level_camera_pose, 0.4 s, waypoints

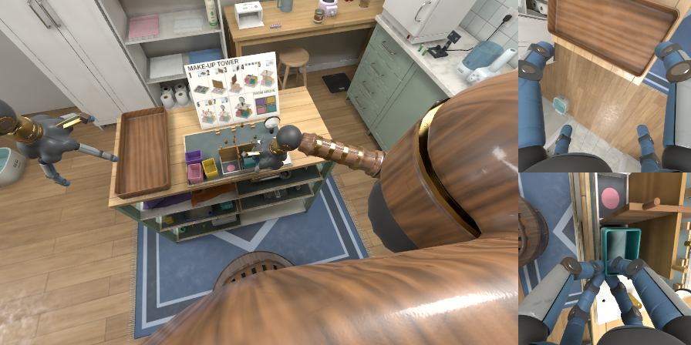R 0 801 491, -32 92 24, 52 -4 85, 5, tips 0 -13 178, 13 0 179, -1 12 178, -11 0 179. L -589 568 400, -19 91 36, 96 26 -15, 195, tips 0 110 179, 110 0 179, 0 -110 179, -110 0 179. Camera 1730, -1 88 48, 100 1 0
R500700373468592524552496585005t500500500i500500500m500500500r500500500 L353642350481591536596526485195t500500500i500500500m500500500r500500500

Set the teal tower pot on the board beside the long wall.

R498701374476595518552497585000t498506497i489499494m500490494r511500493
